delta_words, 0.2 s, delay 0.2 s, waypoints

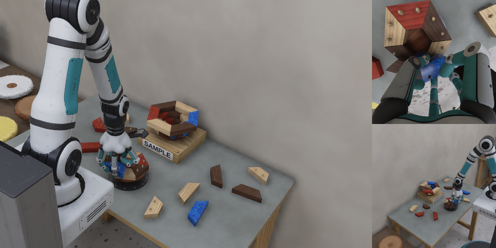R -161 953 1075, 1 100 0, -56 0 -83, 45, tips 0 -26 153, 26 -8 108, 19 27 150, -19 27 150, -25 -9 108. Base. Camera 1048, 5 58 82, 100 -8 0

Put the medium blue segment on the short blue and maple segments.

R right 0 close 15t500504499i500500501m499498499r501498499l500500500 B500500500
